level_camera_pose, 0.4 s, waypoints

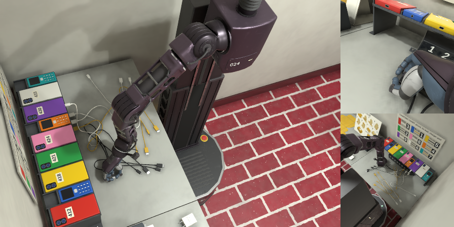R -48 1452 571, 21 90 -37, -86 0 -50, 2, tips 15 27 89, 15 48 91, 6 36 61, -8 34 55, -18 33 49. Base. Camera 1450, 11 84 53, 99 -12 0
R488863393521590463414500450002t500500500i500500500m500500500r500500500l500500500 B500500500

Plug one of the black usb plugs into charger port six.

R493863393522590463414500450000t500507498i501494498m500500496r500500497l501500497
